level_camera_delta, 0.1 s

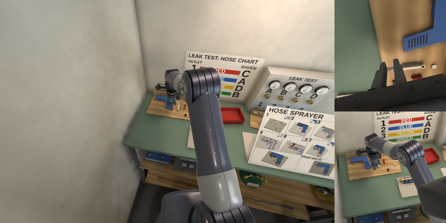R 27 637 611, 0 100 -1, 5 1 100, 17. Base. Camera 1527, 0 74 67, 100 0 0

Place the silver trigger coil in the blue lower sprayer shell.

R525479476500487500483 B500500500
